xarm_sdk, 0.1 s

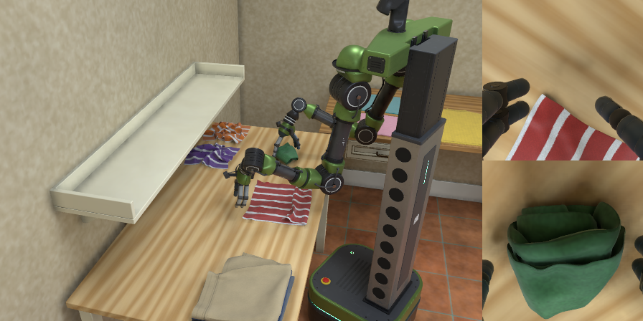R 505 13 41, 0 0 -100, -26 -96 0, 126, tips 0 -74 146, 12 73 146, -12 73 147. L 373 529 86, 14 18 -97, 80 -61 0, 60, tips 0 39 145, 12 -38 146, -12 -38 146. Base. Camera -659 1669 1182, 57 -64 -51, -76 -65 -2
right.set_servo_cartesian([504.9, 13.3, 40.9, -179.8, -0.1, -15.4])
right.set_gripper_position(850)
right.move_thumb(0.0, -74.4, 145.7)
right.move_index(11.5, 72.7, 146.4)
right.move_middle(-11.5, 72.7, 147.0)
left.set_servo_cartesian([373.4, 528.6, 86.3, 179.7, -13.3, 52.8])
left.set_gripper_position(404)
left.move_thumb(0.0, 39.0, 145.3)
left.move_index(11.5, -38.0, 146.2)
left.move_middle(-11.5, -38.2, 146.1)
base.move(0.0, 0.0, 0.0)

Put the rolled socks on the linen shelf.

right.set_servo_cartesian([505.1, 13.4, 24.2, -179.8, -0.1, -15.4])
right.move_thumb(0.0, -74.3, 145.7)
right.move_index(11.5, 73.5, 147.2)
right.move_middle(-11.5, 72.5, 147.1)
left.set_servo_cartesian([373.6, 528.8, 86.1, 179.7, -13.3, 52.8])
left.set_gripper_position(407)
left.move_thumb(0.0, 39.5, 145.3)
left.move_index(11.5, -38.2, 146.2)
left.move_middle(-11.5, -38.5, 146.1)
base.move(0.1, -0.1, 0.0)
